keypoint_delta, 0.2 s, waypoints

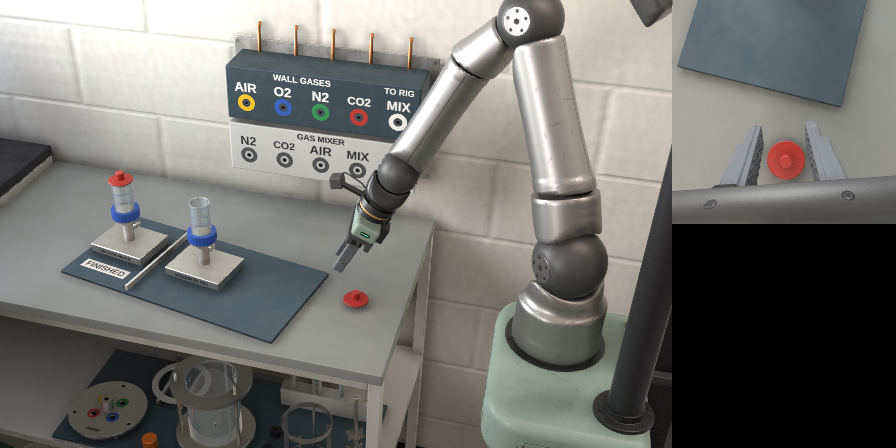R 16 938 1324, -46 89 5, 12 0 99, 37. Base. Camera 1890, 0 54 84, 100 -1 0

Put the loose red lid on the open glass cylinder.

R512508498497498498496498498 B500500500
